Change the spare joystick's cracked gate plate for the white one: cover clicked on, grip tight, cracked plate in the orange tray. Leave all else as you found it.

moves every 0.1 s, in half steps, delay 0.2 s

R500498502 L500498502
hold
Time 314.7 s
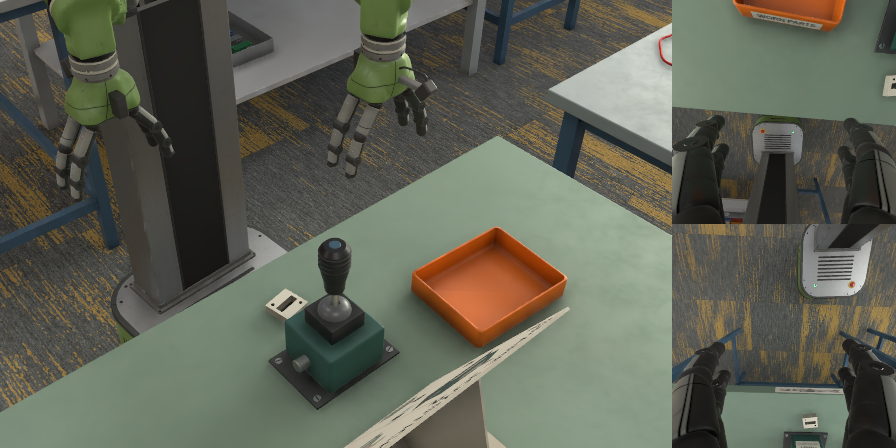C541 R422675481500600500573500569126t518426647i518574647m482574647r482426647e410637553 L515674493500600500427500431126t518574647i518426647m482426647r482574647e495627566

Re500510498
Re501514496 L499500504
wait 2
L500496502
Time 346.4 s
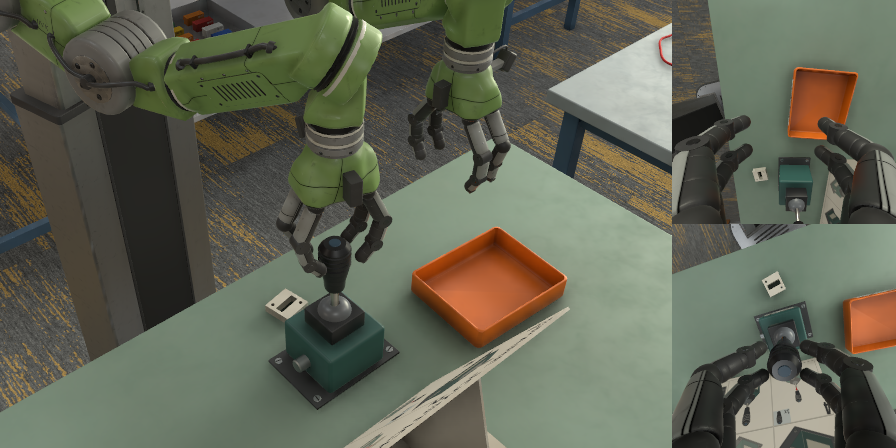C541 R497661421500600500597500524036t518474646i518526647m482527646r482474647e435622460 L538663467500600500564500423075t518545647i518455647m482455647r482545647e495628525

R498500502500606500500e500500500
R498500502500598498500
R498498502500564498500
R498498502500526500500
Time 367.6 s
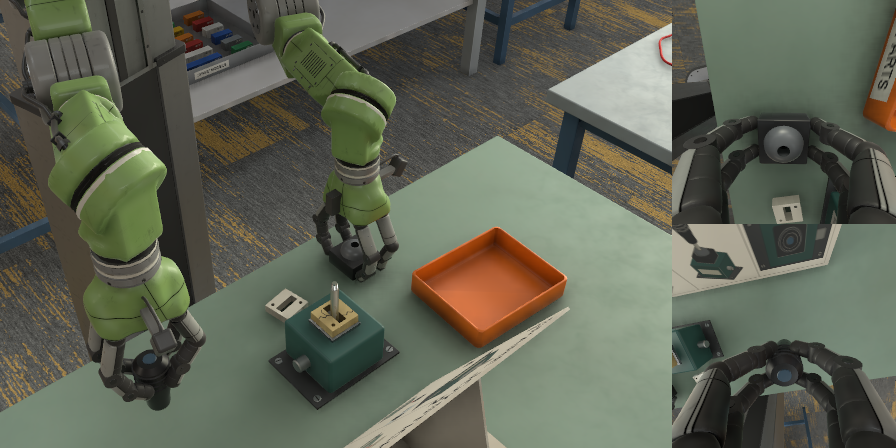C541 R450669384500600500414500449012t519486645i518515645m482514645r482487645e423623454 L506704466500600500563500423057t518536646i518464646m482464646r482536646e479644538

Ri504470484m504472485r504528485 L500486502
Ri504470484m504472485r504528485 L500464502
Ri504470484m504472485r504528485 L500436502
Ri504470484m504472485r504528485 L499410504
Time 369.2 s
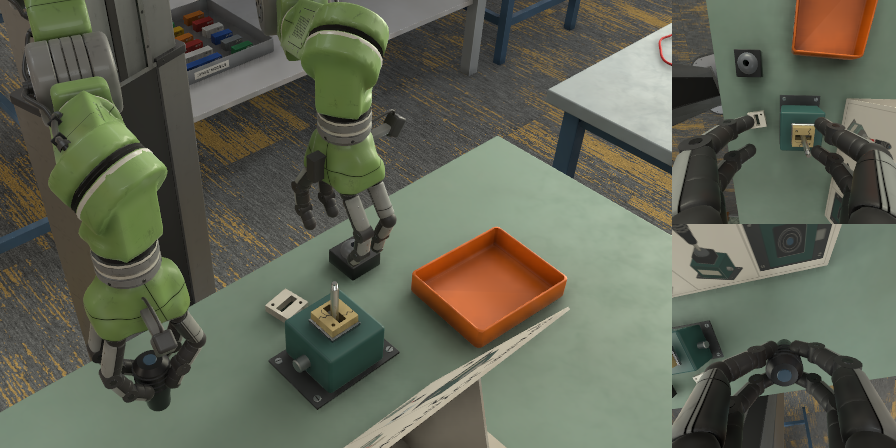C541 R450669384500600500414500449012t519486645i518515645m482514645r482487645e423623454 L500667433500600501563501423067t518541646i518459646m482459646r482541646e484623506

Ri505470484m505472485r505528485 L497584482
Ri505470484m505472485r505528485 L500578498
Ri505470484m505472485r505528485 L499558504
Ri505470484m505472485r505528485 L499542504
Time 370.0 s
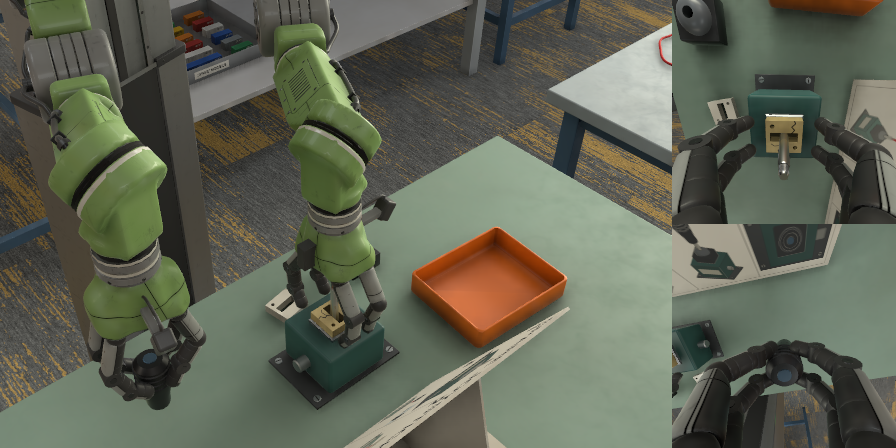C541 R450669384500600500414500449012t519486645i518515645m482514645r482487645e423623455 L497687421500600500563500423067t518541646i518459646m482459646r482541646e484626497

Ri505470484m505472485r505528485
Ri505470484m505472485r505528485
Ri505470484m505472485r505528485
Ri505470484m505472485r505528485
Ri505470484m505472485r505528485 L501498504
Ri505470484m505472485r505528485
Ri505470484m505472485r505528485
Ri505470484m505472485r505528485
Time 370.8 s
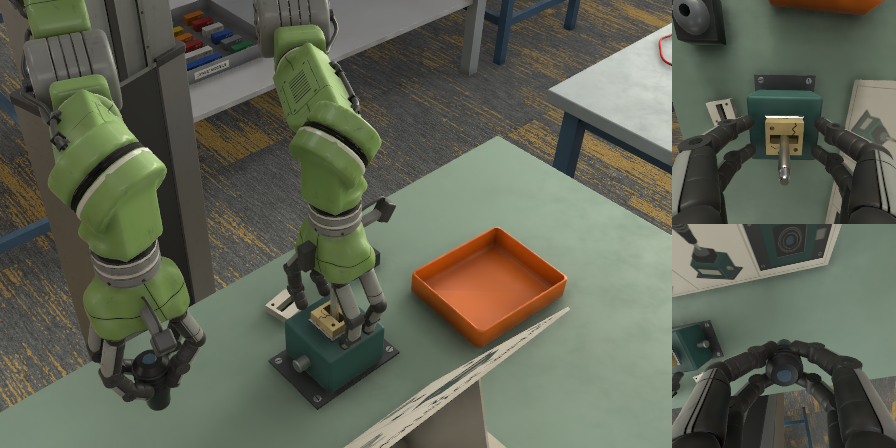C541 R450669384500600500414500449012t519486645i518515645m482514645r482487645e423623454 L498687421500600500563500423067t518541646i518459646m482459646r482541646e484627498

Ri505470484m505472485r505528485 Lt500497500i500503500m500503500r500497500
Ri505470484m505472485r505528485 Lt500495500i500505500m500505500r500495500
Ri505470484m505472485r505528485
Ri505470484m505472485r505528485 Lt500495500i500505500m500505500r500495500
Ri505470484m505472485r505528485 Lt500495500i500505500m500505500r500495500
Ri505470484m505472485r505528485 Li500505500m500505500
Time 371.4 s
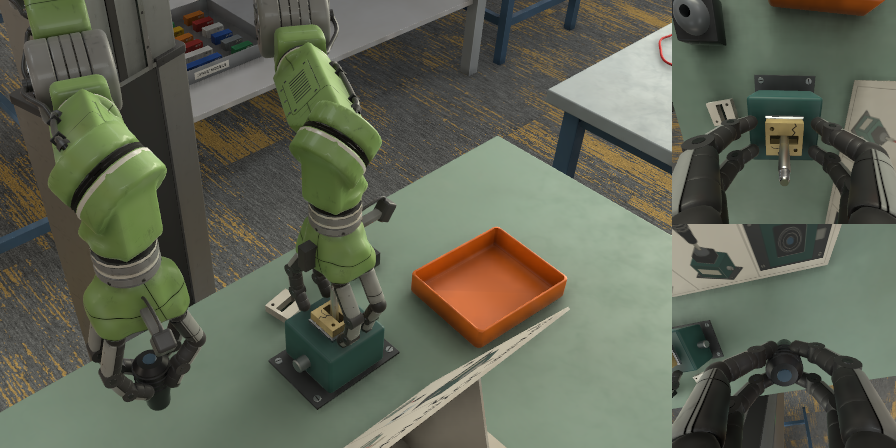C541 R450669384500600500414500449012t519486645i518515645m482514645r482487645e423623454 L498687421500600500563500423057t518536646i518463646m482464646r482537646e484627498

Ri505470484m505472485r505528485 Lt500496500i500505500m500505500r500496500
Ri505470484m505472485r505528485 Lt500496500i500505500m500505500r500496500
Ri505470484m505472485r505528485 Lt500496500i500505500m500505500r500496500
Ri505470484m505472485r505528485 Lt500496500i500505500m500505500r500496500
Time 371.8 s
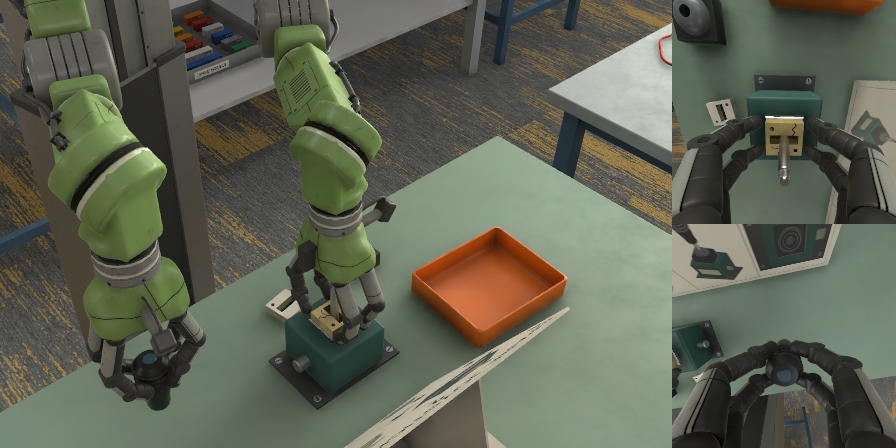C541 R450669384500600500414500449012t519486645i518515645m482514645r482487645e423623454 L498687421500600500563500423046t518531646i518469646m482469646r482532646e484627498

Ri505470484m505472485r505528485 Lt500496500i500505500m500505500r500496500
Ri505470484m505472485r505528485 Lt500499500i500505500m500505500r500496500
Ri505470484m505472485r505528485 Li500501500m500501500r500499500
Ri505470484m505472485r505528485 Lt500491498i500513496m500513496r500487497
Ri505470484m505472485r505528485 Lt500481494i500525491m500525491r500475492
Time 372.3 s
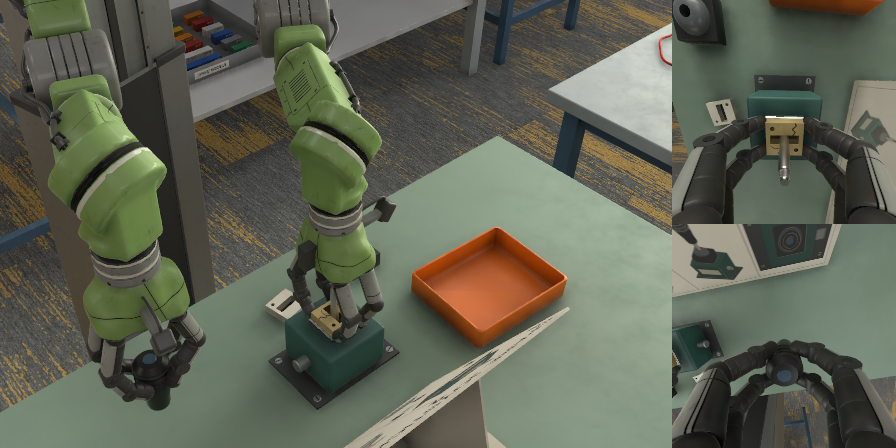C541 R450669384500600500414500449012t519486645i518515645m482514645r482487645e423623454 L498687421500600500563500423040t518529647i518473647m482473647r482529647e484627498

Ri505470484m505472485r505528485 Lt500476491i500533486m500533486r500467487
Ri505470484m505472485r505528485 L498496502
Ri505470484m505472485r505528485 L498486502m500531487
Ri505470484m505472485r505528485 L498472502t500478492
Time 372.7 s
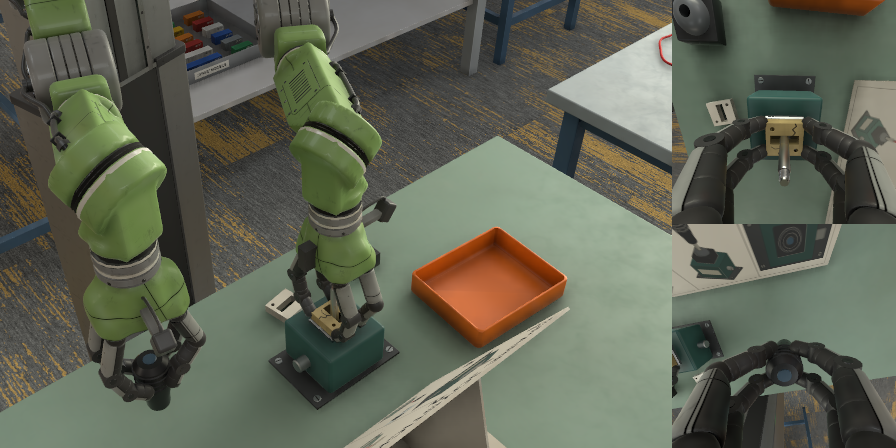C541 R450669384500600500414500449012t519486645i518515645m482514645r482487645e423623454 L498687421500600500563500423036t518526646i518474646m482475646r482527646e484627498

Ri505470484m505472485r505528485 L501454504
Rt498521489i505470484m505472485r505528485 L501436504
Ri505470484m505472485r505528485 L503416505
Ri505470484m505472485r505528485 L512408510
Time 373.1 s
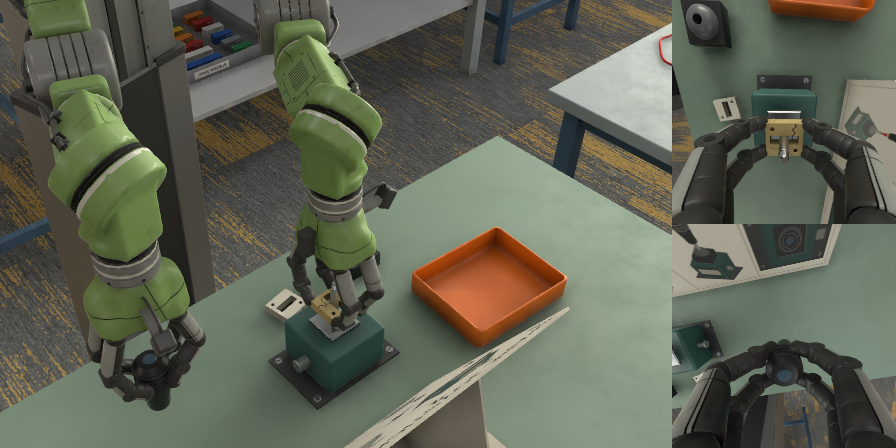C541 R450669384500600500414500449012t519486645i518515645m482514645r482487645e423623455 L498679422500600499563500423036t518526646i518474646m482475646r482527646e484625498

Ri505470484m505472485r505528485 L544440526
Ri505470484m505472485r505528485 L576482542502502500500
Ri505470484m505472485r505528485 L592510551502504502500
Ri505470484m505472485r505528485 L596516552502504500500
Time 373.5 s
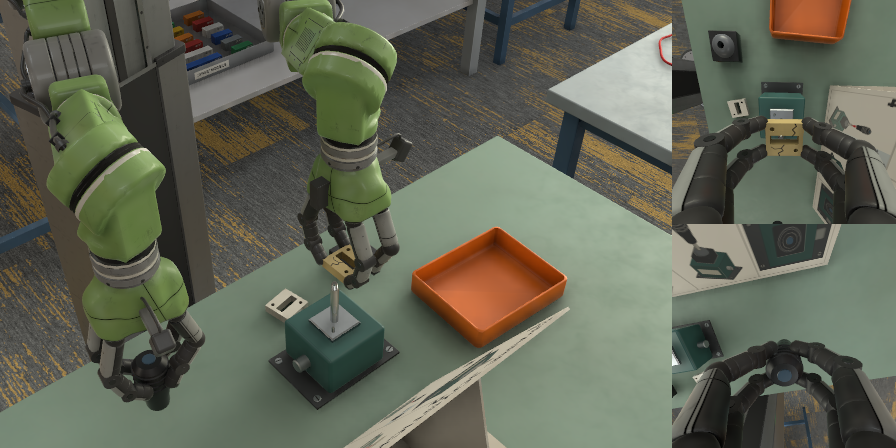C541 R450669384500600500414500449012t519486645i518515645m482514645r482487645e423623454 L506667426500600499563499422036t518526646i518474646m482475646r482527646e487622499

Ri505470484m505472485r505528485 L596520554502504500500
Ri505470484m505472485r505528485 L594520553500504500500
Ri505470484m505472485r505528485 L592520551500504500500
Ri505470484m505472485r505528485 L592520551500504498500
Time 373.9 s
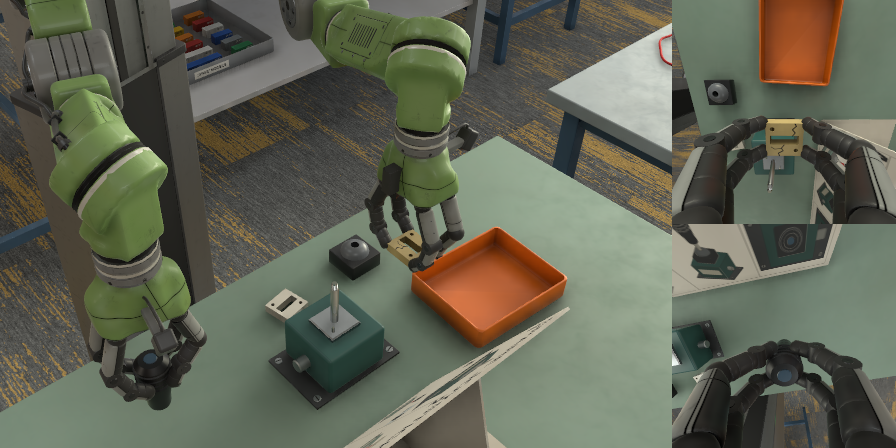C541 R450669384500600500414500449012t519486645i518515645m482514645r482487645e423623454 L526671436499600500561501420036t518526646i518474646m482475646r482527646e495624505

Ri505470484m505472485r505528485 L590528552500504498500
Ri505470483m505472485r505528485 L583540549500504498500
Ri505470483m505472485r505528485 L567558538
Ri505470484m505472485r505528485 L544572526
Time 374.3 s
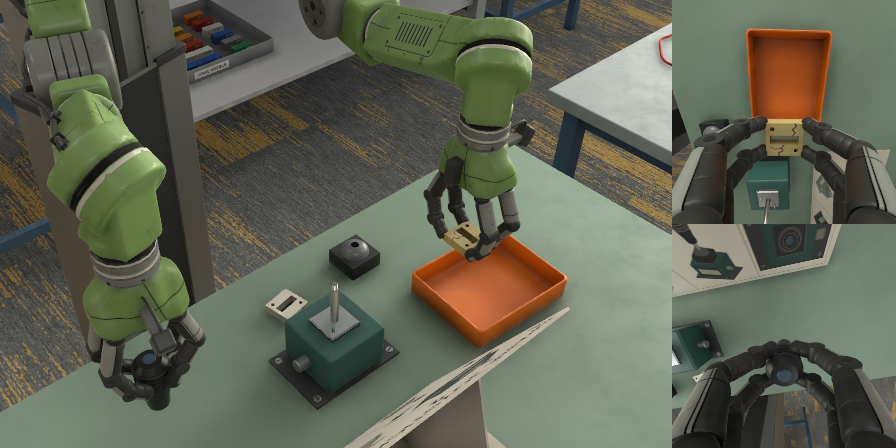C541 R450669384500600500414500449012t519486645i518515645m482514645r482487645e423623454 L545677446499600500558500419036t518526646i518474646m482475646r482527646e502625509

Ri505470484m505472485r505528485 L523566516
Ri505470484m505472485r505528485 L507546507
Ri505470483m505472485r505528485 L500524502
Ri505470483m505472485r505528485
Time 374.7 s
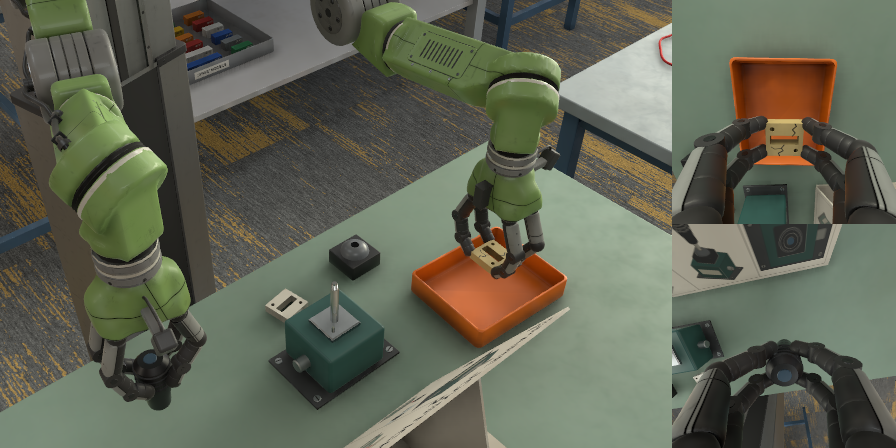C541 R450669384500600500414500449012t519486645i518515645m482514645r482487645e423623454 L551689449499600500558501418036t518526646i518474646m482475646r482527646e505628511

Ri505470484m505472485r505528485
Ri505470484m505472485r505528485
Ri505470484m505472485r505528485 L499502504
Ri505470483m505472485r505528485 L500518508
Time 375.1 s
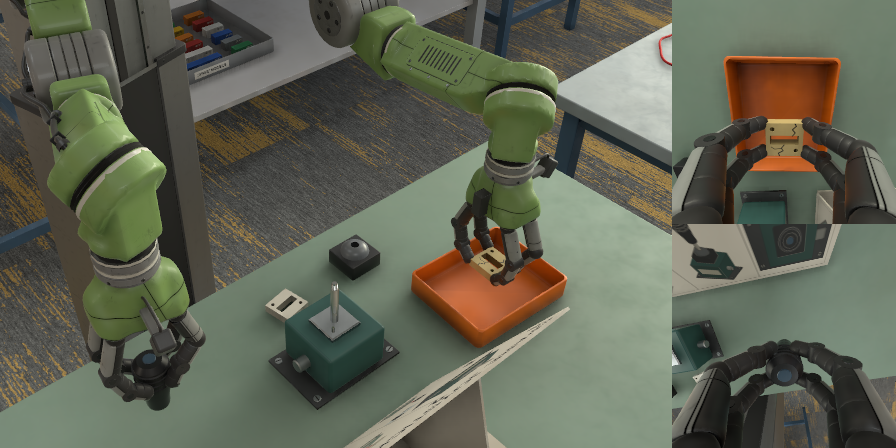C541 R450669384500600500414500449012t519486645i518515645m482514645r482487645e423623455 L551691449500600500558500419036t518526646i518474646m482475646r482527646e505629511

Ri505470483m505472485r505528485 L500536512
Ri505470484m505472485r505528485 L502546510500498500500
Ri505470484m505472485r506528485 L501546506
Ri505470484m505472485r506528485 L499538504
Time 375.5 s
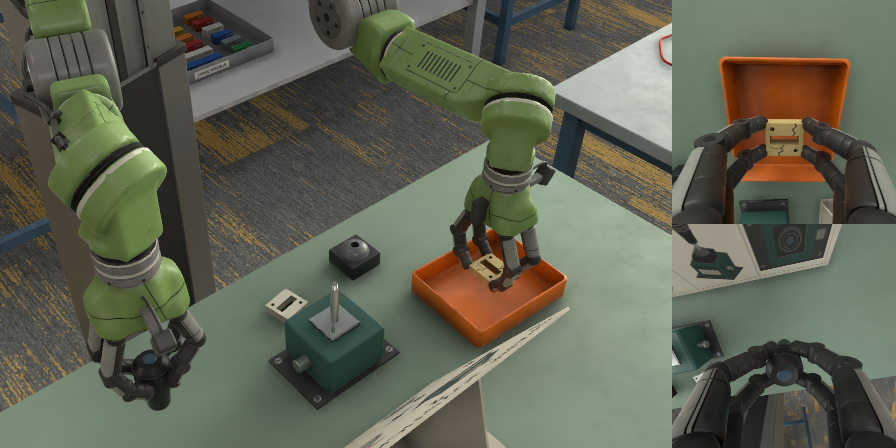C541 R450669384500600500414500449012t519486645i518515645m482514645r482487645e423623454 L551697450500600500558500419036t518526646i518474646m482475646r482527646e505630512

Ri505470483m505472485r506528485 L498526502
Ri505470483m506472485r506528485 L498514502
Ri505470484m506472485r506528485
Ri505470484m506472485r506528485
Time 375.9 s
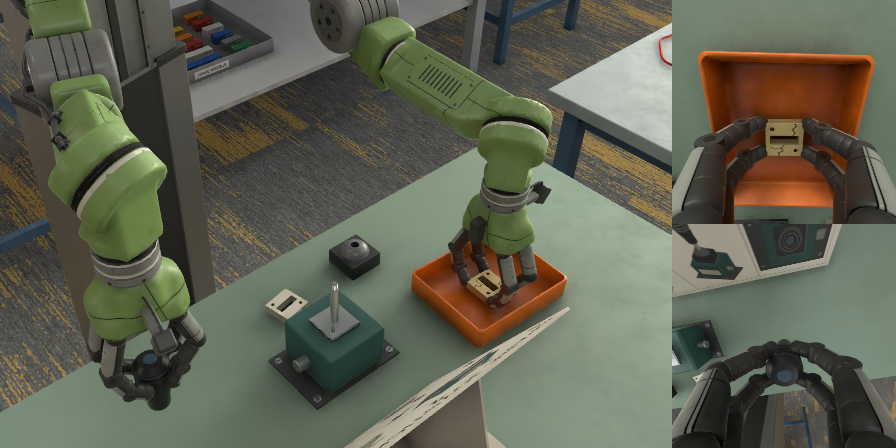C541 R450669384500600500414500449012t519486645i518515645m482514645r482487645e423623454 L551704450500600500559500419036t518526646i518474646m482475646r482526646e505631511

Ri506470484m506472485r506528485
Ri506470483m506472485r506528485
Ri506470484m506472485r506528485
Ri506470484m506472485r506528485
Ri506470484m506472485r506528485 L498502502
Ri506470484m506472485r506528485
Ri506470484m506472485r506528485
Ri506470484m506472485r506528485
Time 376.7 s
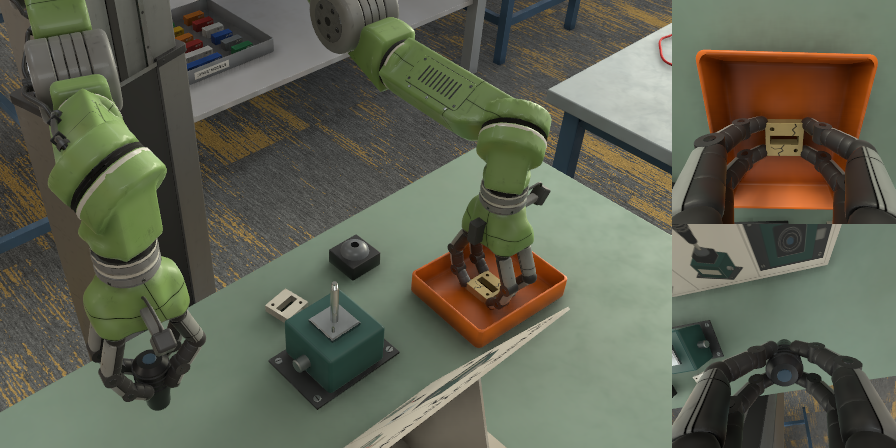C541 R450669384500600500414500449012t519486645i518515645m482514645r482487645e423623454 L551704450500600500559500419036t518526646i518474646m482475646r482526646e505631511

Ri506470484m506472485r506528485
Ri506470484m506472485r506528485 Lt500489497i500517495m500517495r500483495
Ri506470484m506472485r506528485 Lt500501500i500501500m500501500r500499500
Ri506470484m506472485r506528485 Li500499500m500499500r500501500
Ri506470484m506472485r506528485 Lt500501500i500498500m500498500r500501500
Ri506470484m506472485r506528485 L499502504t500501500i500498500m500498500r500501500
Ri506470484m506472485r506528485 Lt500502500i500497500m500497500r500502500
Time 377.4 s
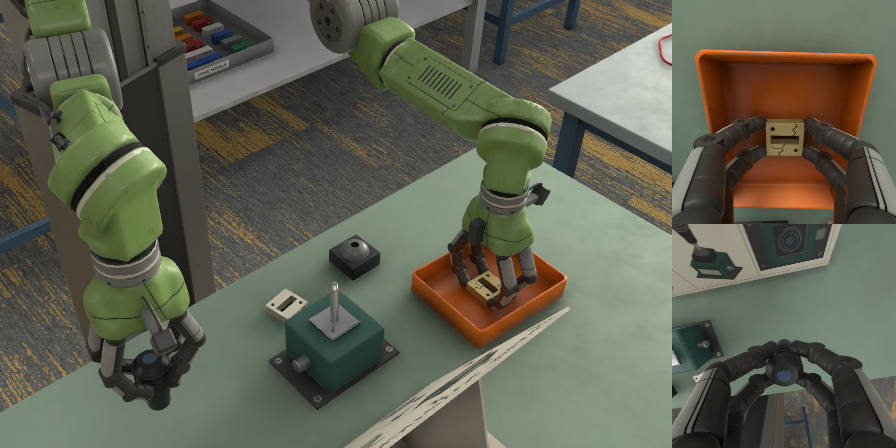C541 R450669384500600500414500449012t519486645i518515645m482514645r482487645e423623454 L552704450500600500559500419040t518528646i518473646m482473646r482529646e505631511

Ri506470484m506472485r506528485 Lt500502500i500497500m500497500r500503500
Ri506470484m506472485r506528485 Li500497500m500497500
Ri506470484m506472485r506528485 Li500497500r500503500
Ri506470484m506472485r506528485
Ri506470484m506472485r506528485 L498488502m500498501
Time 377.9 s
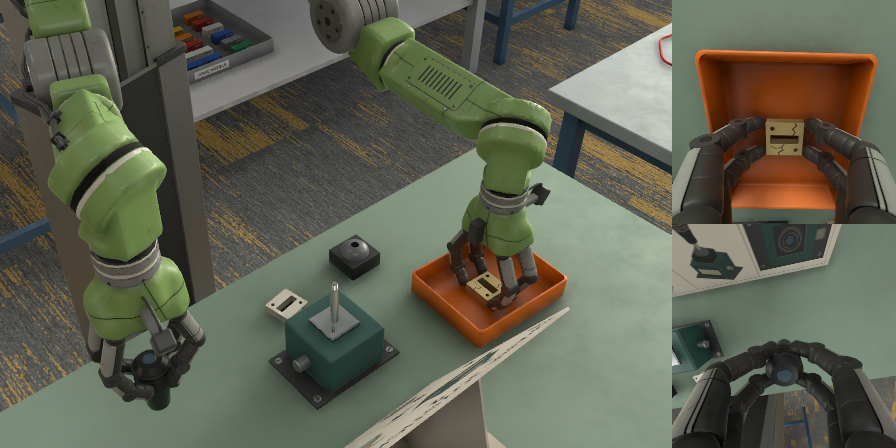C541 R450669384500600500414500449012t519486645i518515645m482514645r482487645e423623454 L552704450500600500559500419044t518531646i518470646m482471646r482530646e505631511

Ri506470484m506472485r506528485 L498466502i500498501
Ri506470484m506472485r506528485 L498436502
Ri506470484m506472485r506528485 L496410503m500499500r500500501
Ri506470484m506472485r506528485 L488396500t500501500
Ri506470484m506472485r506528485 L475394499
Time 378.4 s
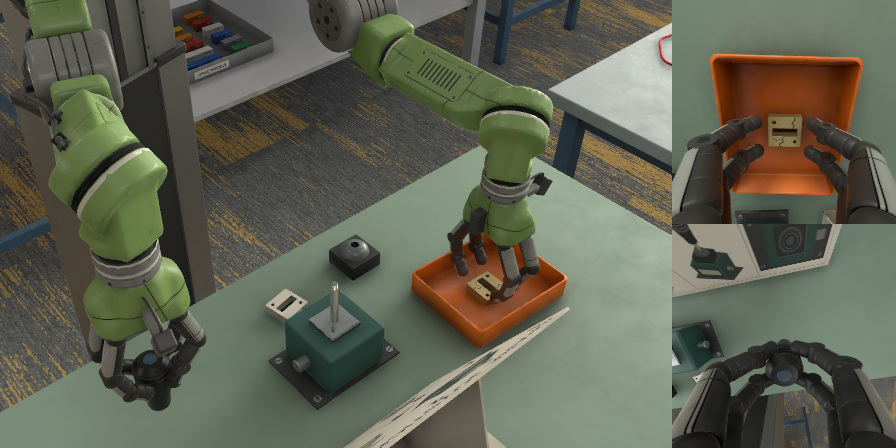C541 R450669384500600500414500449012t519486645i518515645m482514645r482487645e423623454 L551696450500600500559500419047t518531646i518468647m482469647r482532646e504630512

Ri506470484m506472485r506528485 L456402496502508502500
Ri506470484m506472485r506528485 L436416494502524502500
Ri506470484m506472485r506528485 L419434492502540502500
Ri506470484m506472485r506528485 L404454490502556502500
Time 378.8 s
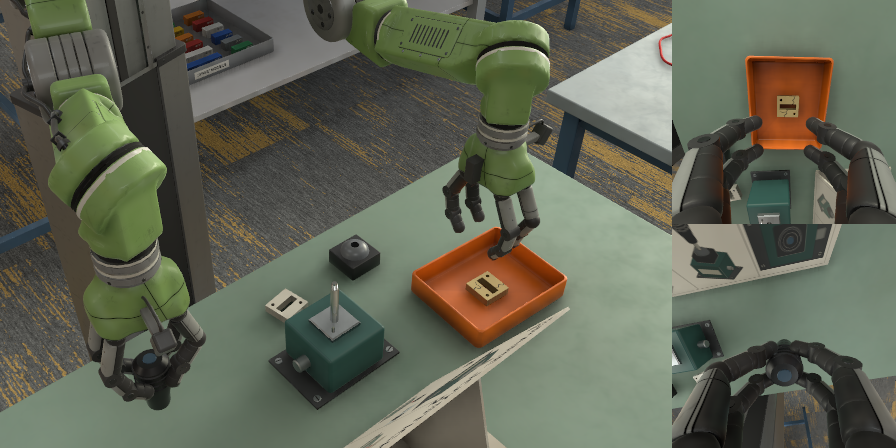C541 R450669384500600500414500449012t519486645i518515645m482514645r482487645e423623454 L545675450501600499556499417048t518532646i518468647m482468646r482532647e500626513

Ri506470484m506472485r506528485 L396474490502564502500
Ri506470484m506472485r506528485 L390488491500568502500
Ri506470484m506472485r506528485 L390496491500568502500
Ri506470484m506472485r506528485 L390498491500568502500
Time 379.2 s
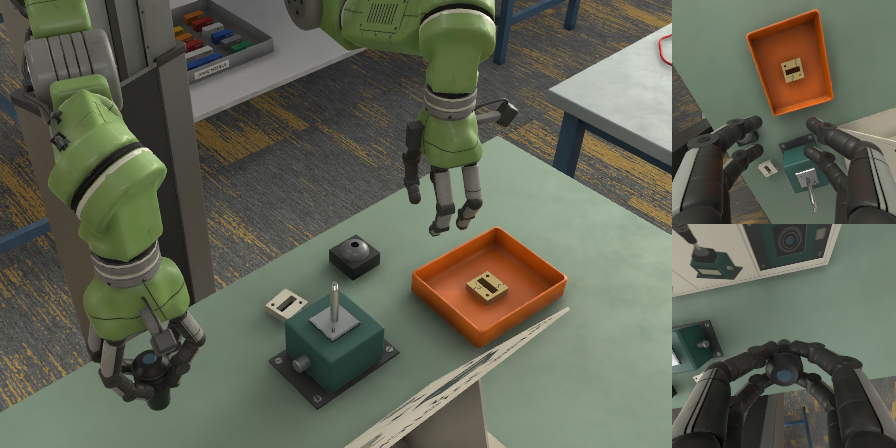C541 R450669384500600500414500449012t519486645i518515645m482514645r482487645e423623454 L525667447501600500519500402048t518532646i518468647m482468646r482532647e491624515

Ri506470484m506472485r506528485 L390500489500566502500
Ri506470484m506472485r506528485 L392502489500566502500
Ri506470484m506472485r506528485 L394512490500564502500
Ri506470484m506472485r506528485 L400528491500564502500
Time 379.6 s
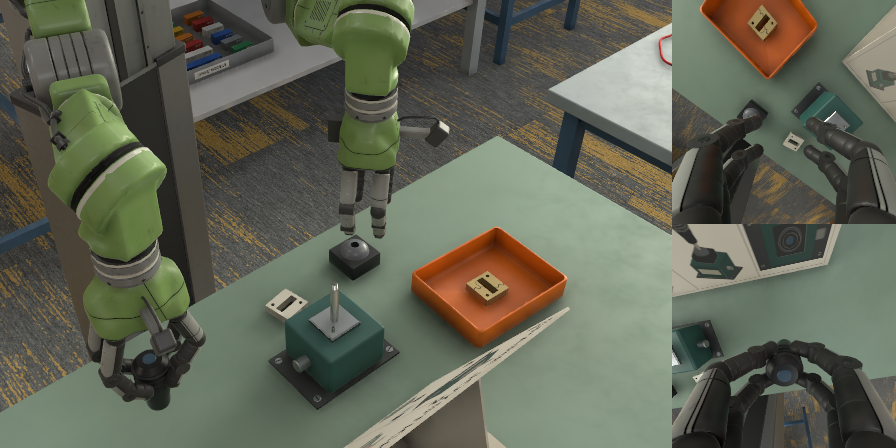C541 R450669384500600500414500449012t519486645i518515645m482514645r482487645e423623454 L503667445500600500471500404048t518532646i518468647m482468646r482532647e482624517

Ri506470484m506472485r506528485 L417554494500548500500
Ri506470484m506472485r506528485 L444578497498524500500
Ri506470484m506472485r506528485 L469594500
Ri506470484m506472485r506528485 L488596502
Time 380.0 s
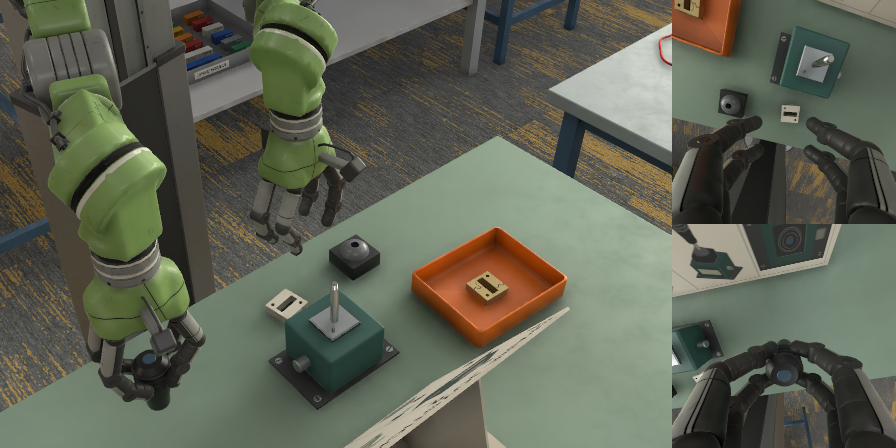C541 R450669384500600500414500449012t519486645i518515645m482514645r482487645e423623454 L484675443501600501437501422048t518532646i518468647m482468646r482532647e477628518

Ri506470484m506472485r506528485 L496584503
Ri506470484m506472485r506528485 L500562502
Ri506470484m506472485r506528485 L500536502
Ri506470484m506472485r506528485 L503514504
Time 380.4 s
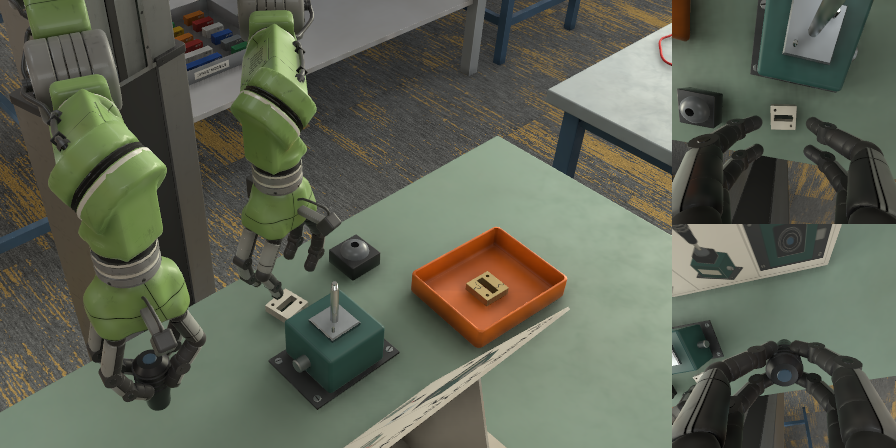C541 R450669384500600500414500449012t519486645i518515645m482514645r482487645e423623454 L481693443500600501436501423048t518532646i518468647m482468646r482532647e476635520

Ri506470484m506472485r506528485
Ri506470484m506472485r506528485 L501500504
Ri506470484m506472485r506528485
Ri506470484m506472485r506528485 L500510502t500506500i500495500m500494500r500506500
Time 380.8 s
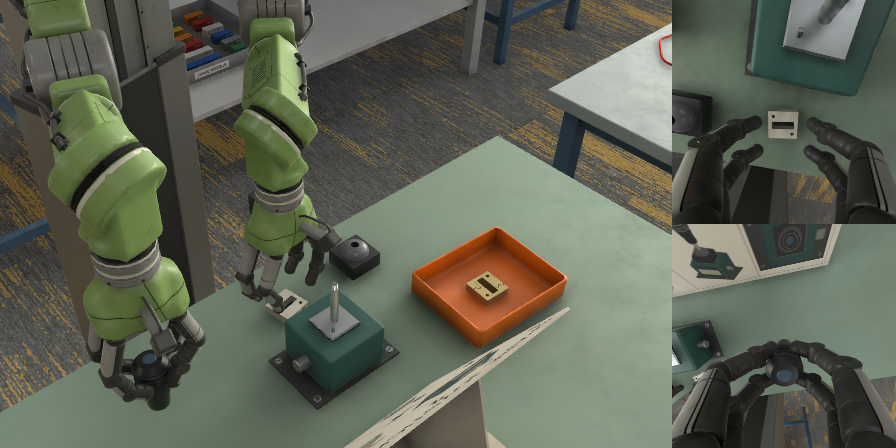C541 R450669384500600500414500449012t519486645i518515645m482514645r482487645e423623454 L481697443500600500436500423048t518532646i518468647m482468646r482532647e476635520

Ri506470484m506472485r506528485 L501530504i500494500
Ri506470484m506472485r506528485 L501542504
Ri506470484m506472485r506528485 L503538504500500500500
Ri506470484m506472485r506528485 L500524502
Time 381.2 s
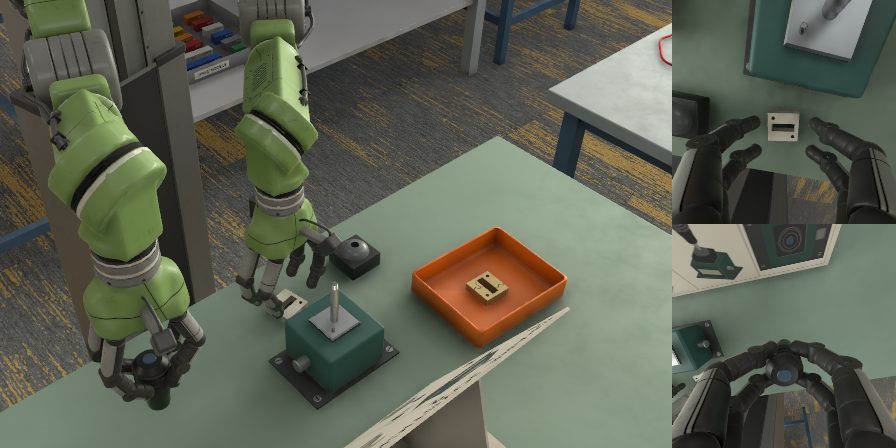C541 R450669384500600500414500449012t519486645i518515645m482514645r482487645e423623454 L481699443500600500436500423055t518536646i518465647m482464647r482536647e476636520

Ri506470484m506472485r506528485 L501512504
Ri506470484m506472485r506528485
Ri506470484m506472485r506528485
Ri506470484m506472485r506528485
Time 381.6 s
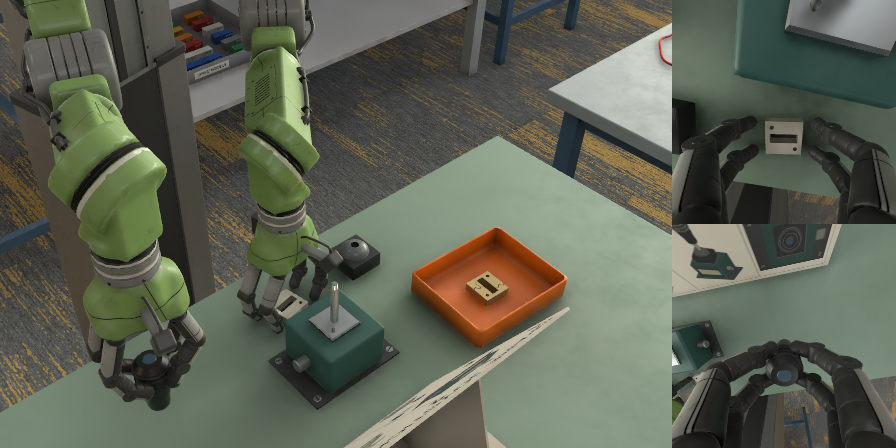C541 R450669384500600500414500449012t519486645i518515645m482514645r482487645e423623454 L481705443500600500436500423059t518537646i518462647m482462646r482537647e476637520

Ri506470484m506472485r506528485 Lt500495500i500505500m500505500r500495500
Ri506470484m506472485r507528485
Ri506470484m506472485r507528485 Lt500495500
Ri506470484m506472485r507528485 Lt500495500i500505500m500505500r500495500
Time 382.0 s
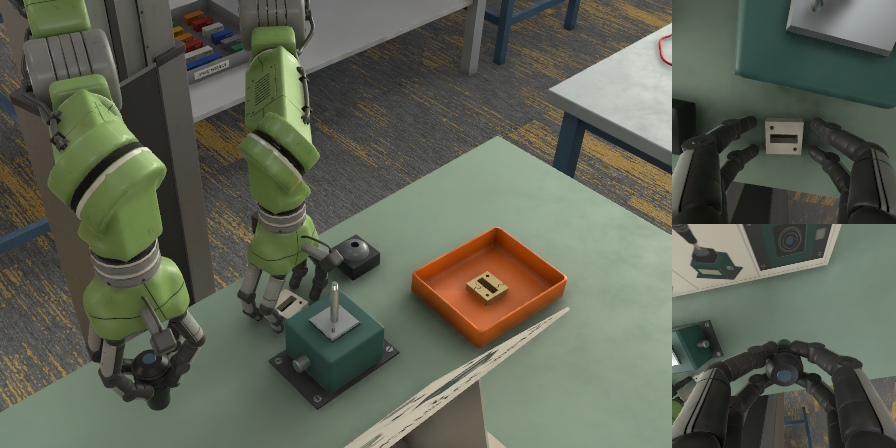C541 R450669384500600500414500449012t519486645i518515645m482514645r482487645e423623454 L482705443500600500436500423054t518534646i518465647m482465646r482535647e476637520

Ri506470484m506472485r507528485 Lt500496500i500505500m500505500r500495500
Ri506470484m506472485r507528485 Lt500495500i500505500m500505500r500495500
Ri506470484m507472485r507528485 Lt500495500i500505500m500505500r500495500
Ri506470484m507472485r507528485 Li500505500m500505500r500495500
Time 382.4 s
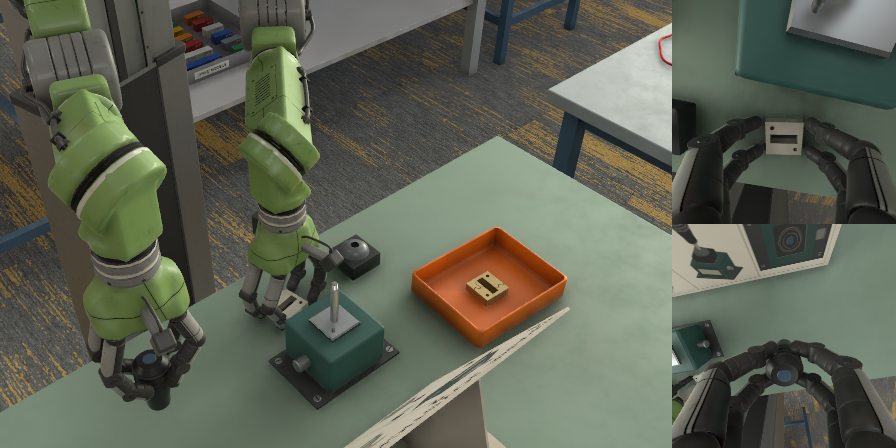C541 R450669384500600500414500449012t519486645i518515645m482514645r482487645e423623454 L482705443500600500436500423044t518529646i518469647m482470647r482531647e476637520

Ri506470484m507472485r507528485 Lt500496500i500505500m500505500r500495500
Ri507470484m507472485r507528485 Lt500501500i500500499m500501500r500495500
Ri507470484m507472485r507528485 Lt500496499i500507499m500506499r500494499
Ri507470484m507472485r507528485 L499502504t500487496i500519494m500519494r500481494
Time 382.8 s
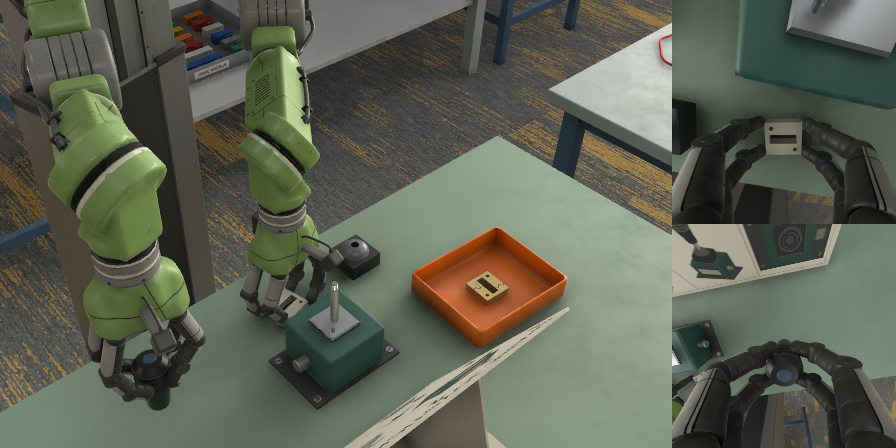C541 R450669384500600500414500449012t519486645i518515645m482514645r482487645e423623454 L482705443500600500436500423039t518526647i518471647m482472647r482528647e476637520

Ri507470484m507472485r507528485 Lt500478492i500531489m500531488r500470488
Ri507470484m507472485r507528485 Lt500476491i500533487m500533487r500468487
Ri507470484m507472485r507528485 L499490504m500532487
Ri507470484m507472485r507528485 L499472504
Ri507470484m507472485r507528485 L500444502
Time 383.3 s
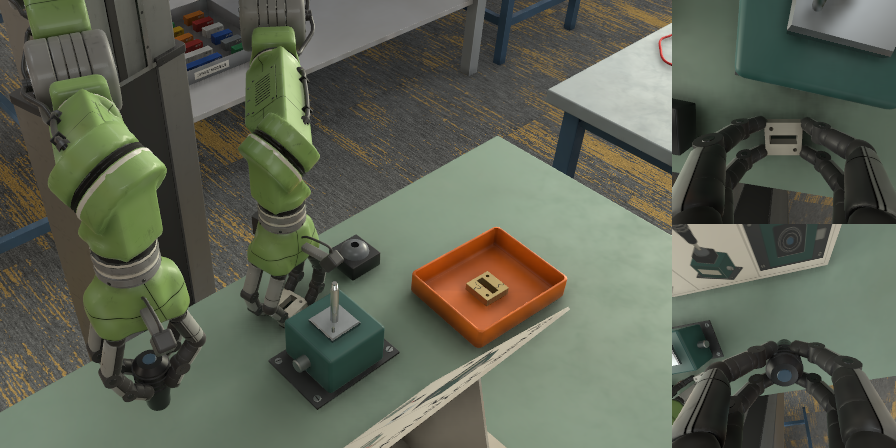C541 R450669384500600500414500449012t519486645i518515645m482514645r482487645e423623454 L482705443500600500436500423036t518525646i518473646m482474646r482526646e476637520

Ri507470484m507472485r507528485 L500416502
Ri507470484m507472485r507528485 L500396500
Ri507470484m507472485r507528485 L498388502
Ri507470484m507472485r507528485 L504392497502496500500
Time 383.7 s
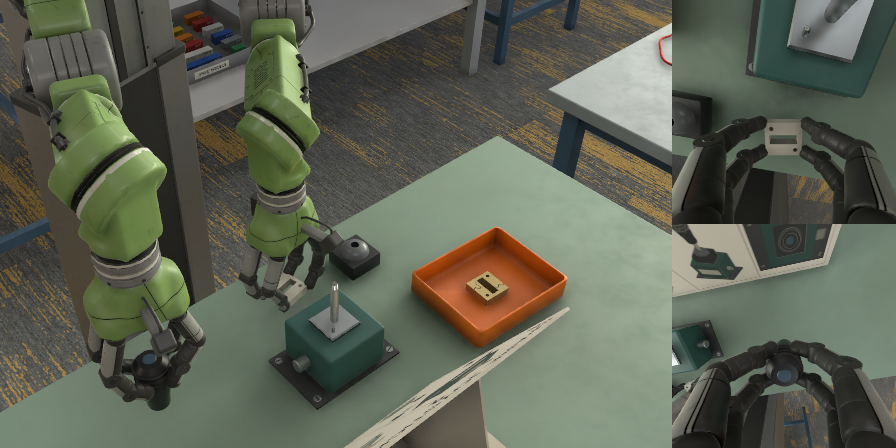C541 R450669384500600500414500449012t519486645i518515645m482514645r482487645e423623454 L482692443500600499436500423036t518525646i518473646m482474646r482526646e476634520

Ri507470484m507472485r507528485 L510404488502490500500
Ri507470484m507472485r507528485 L521428473502464502500
Ri507470484m507472485r507528485 L531456459502428502500
Ri507470483m507472485r507528485 L537480450500402500500
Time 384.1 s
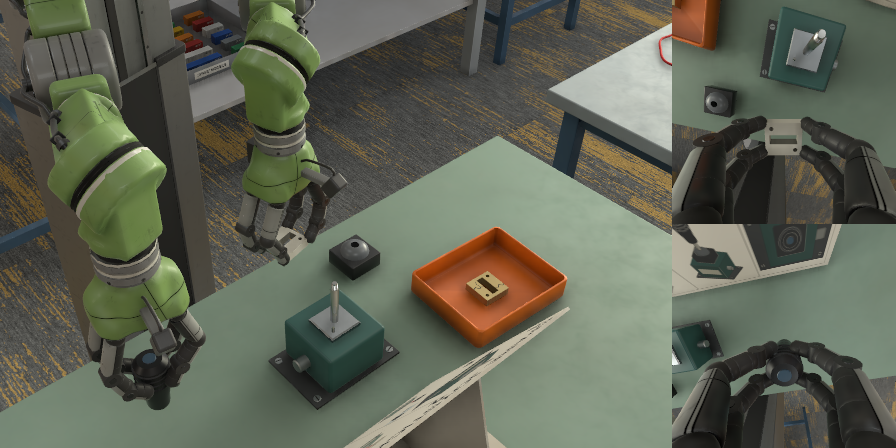C541 R450669384500600500414500449012t519486645i518515645m482514645r482487645e423623454 L483674442500600499439500421036t518525646i518473646m482474646r482526646e477627518

Ri507470483m507472485r507528485 L541494447500392498500
Ri507470484m507472485r507528485 L541498449500392498500
Ri507470484m507472485r507528485 L539500451500396500500
Ri507470484m507472485r507528485 L533500459498410500500
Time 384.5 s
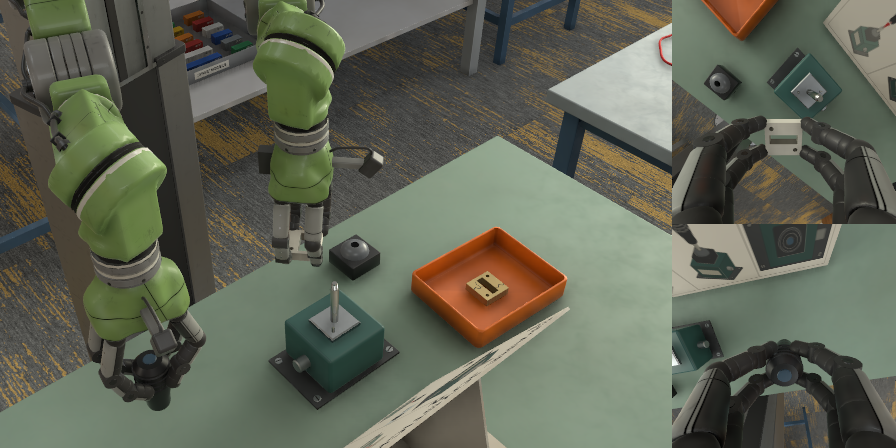C541 R450669384500600500414500449012t519486645i518515645m482514645r482487645e423623454 L490668432500600501496501400036t518525646i518473646m482474646r482526646e480624506

Ri507470483m507472485r507528485 L526498468498432498500
Ri507470483m507472485r507528485 L517498482498456498500
Ri507470484m507472485r507528485
Ri507470484m507472485r507528485 L500500502
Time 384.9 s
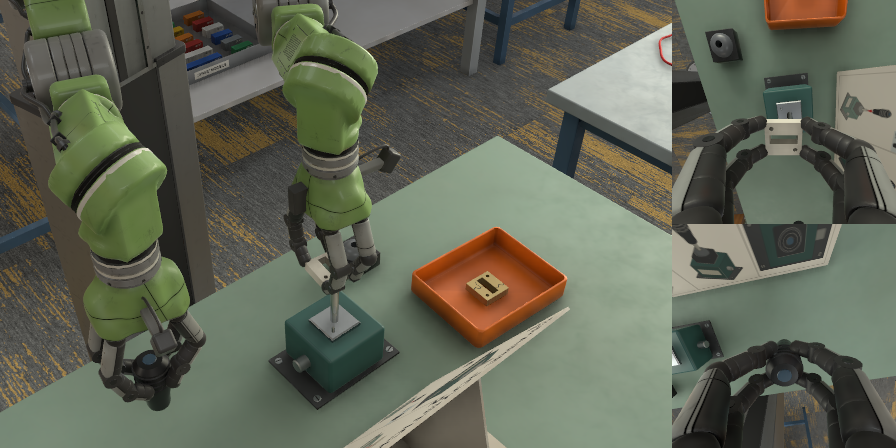C541 R450669384500600500414500449012t519486645i518515645m482514645r482487645e423623455 L497669422500600501560501420036t518525646i518473646m482474646r482526646e484622496

Ri507470484m507472485r507528485
Ri507470483m507472485r507528485
Ri507470483m507472485r507528485 L499502504
Ri507470484m507472485r507528485 L501512504498504500500
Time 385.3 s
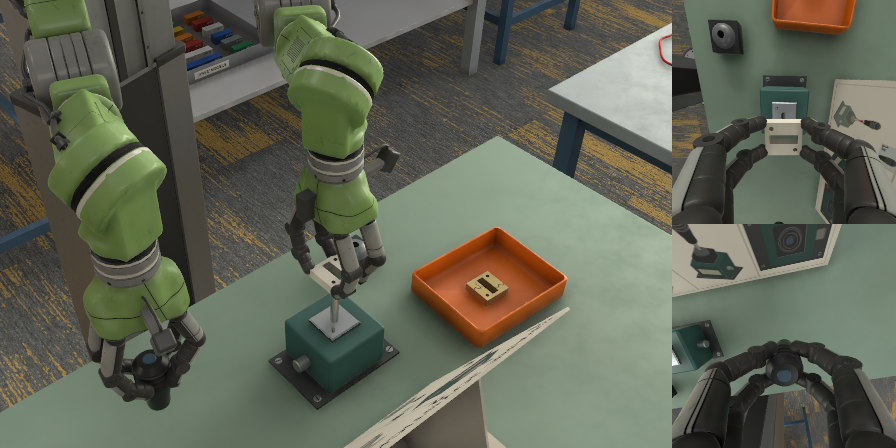C541 R450669384500600500414500449012t519486645i518515645m482514645r482487645e423623455 L498669421500600500564500423036t518525646i518473646m482474646r482526646e484622496

Ri507470484m507472485r507528485 L501522504
Ri507470484m507472485r507528485 L501526504
Ri507470483m507472485r507528485 L501532504
Ri507470483m507472485r507528485 L499546504
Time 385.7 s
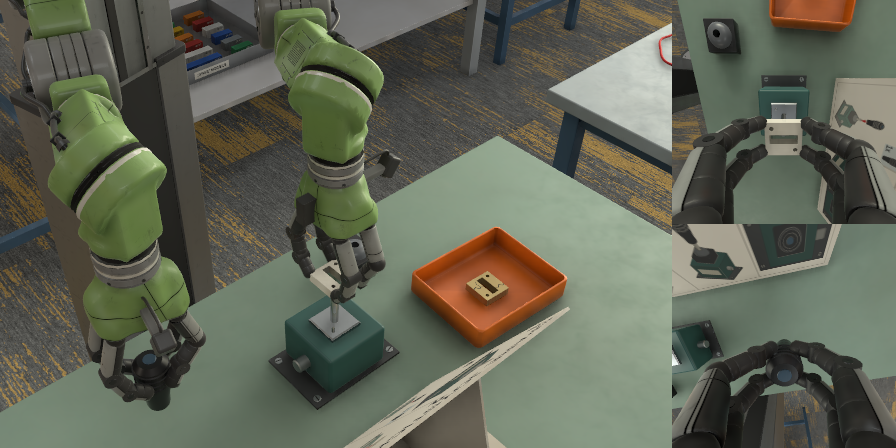C541 R450669384500600500414500449012t519486645i518515645m482514645r482487645e423623454 L498672421500600500562500422036t518525646i518473646m482474646r482526646e484624497

Ri507470484m507472485r507528485 L498550502
Ri507470484m507472485r507528485 L498544502
Ri507470484m507472485r507528485 L500530502
Ri507470483m507472485r507528485
